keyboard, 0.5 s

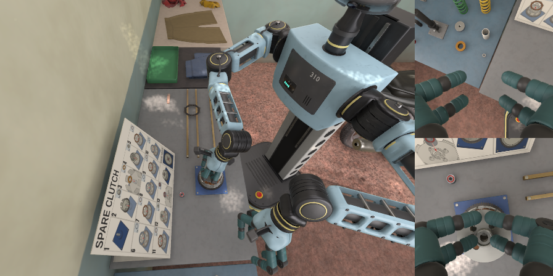R 16 662 324, -38 93 3, 8 0 100, 2, tips 19 -10 108, 19 9 107, -19 16 110, -19 -16 110. L 128 555 59, -36 89 -29, -43 12 90, 41, tips 19 28 113, 19 -28 113, -19 -28 113, -19 28 113. Base. Camera 1450, 3 81 58, 100 -4 0

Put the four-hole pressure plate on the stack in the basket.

R> f5 w1 x2 thumb 0 7 -4 index 0 -10 -7 middle 0 -10 -8 ring 0 11 -8 L> x1
